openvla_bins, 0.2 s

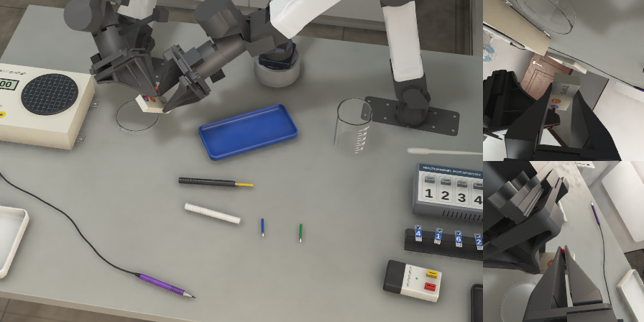R -166 -133 1483, 39 92 -3, -41 14 -90, 5. L -152 -116 1534, -82 57 5, 53 79 -30, 31. Camera 1217, 0 -63 -78

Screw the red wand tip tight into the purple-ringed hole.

128 126 128 127 128 128 64 128 128 128 128 127 128 71
